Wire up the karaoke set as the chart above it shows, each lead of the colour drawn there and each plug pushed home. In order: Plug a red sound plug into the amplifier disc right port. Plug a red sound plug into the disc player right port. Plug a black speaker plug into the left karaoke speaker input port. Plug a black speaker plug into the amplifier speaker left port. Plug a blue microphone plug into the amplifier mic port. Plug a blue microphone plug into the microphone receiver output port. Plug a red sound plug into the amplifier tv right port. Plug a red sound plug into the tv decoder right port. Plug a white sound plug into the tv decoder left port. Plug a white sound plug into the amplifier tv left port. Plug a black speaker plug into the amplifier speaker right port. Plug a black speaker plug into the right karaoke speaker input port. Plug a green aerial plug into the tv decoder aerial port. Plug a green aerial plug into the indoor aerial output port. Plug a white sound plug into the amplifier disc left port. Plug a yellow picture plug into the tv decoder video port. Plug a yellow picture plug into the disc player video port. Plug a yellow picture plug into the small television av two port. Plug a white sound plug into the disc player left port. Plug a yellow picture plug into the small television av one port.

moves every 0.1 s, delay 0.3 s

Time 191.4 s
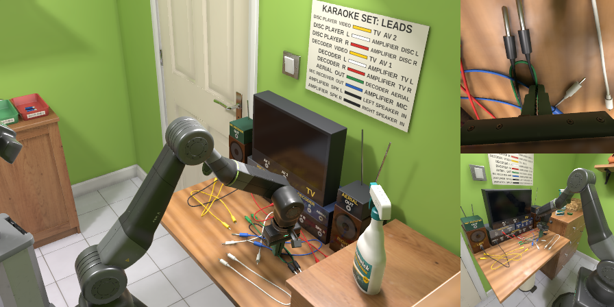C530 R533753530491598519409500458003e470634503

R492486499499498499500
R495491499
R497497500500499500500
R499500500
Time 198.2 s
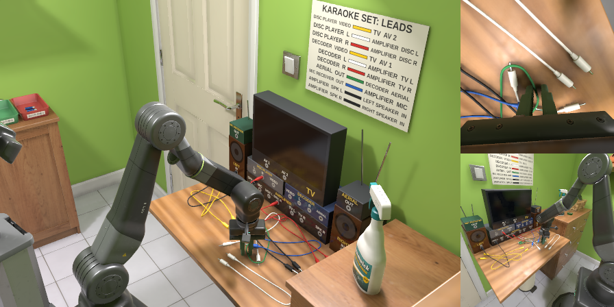C530 R509753530499600509400499499013e452624504

R502479501503492500500
R505477504506484500503
R508483506509474502500
R509491509511465504506
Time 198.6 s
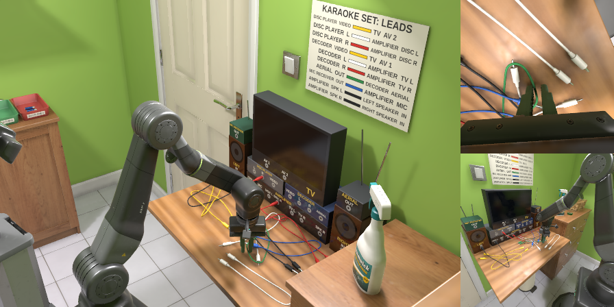C530 R509749531499600509400499496013e451623503

R511495509512462505500
R510494509512462507508
R508494507510465508500
R507495505508469507500
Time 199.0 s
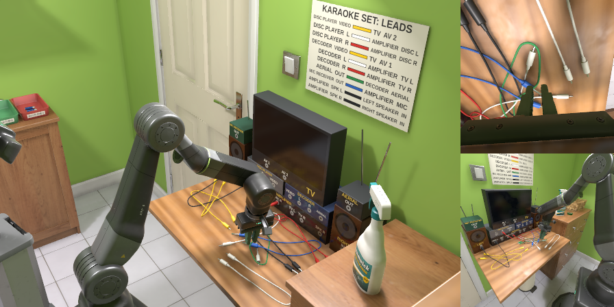C530 R513743534488597521411499454019e452623500

R505496503505477506500
R502497502503486504500
R500498501501493502500
hold
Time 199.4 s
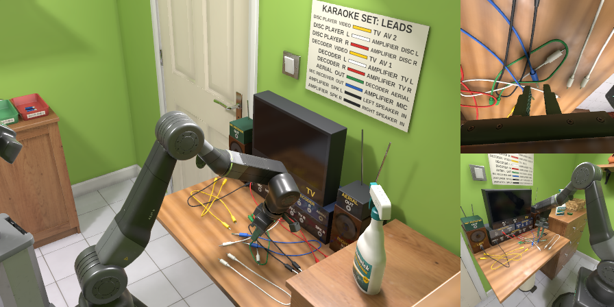C530 R517741537464591522448500415021e466632503

hold
hold
R497507502501500501500
R495515504502500503500
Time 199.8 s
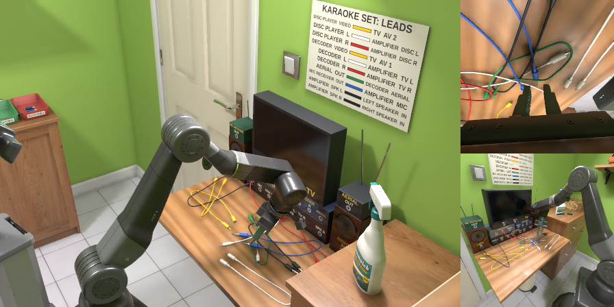C530 R517740537461590520453499412021e467633504

R494521504502500504500
R494523503502500504500
R496519502
R498513501
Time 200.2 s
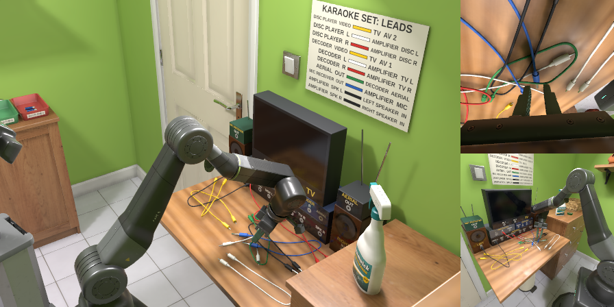C530 R516745538458588522453500412021e469635505

R499506500
hold
R499501500500500500500
R499501500500500500490
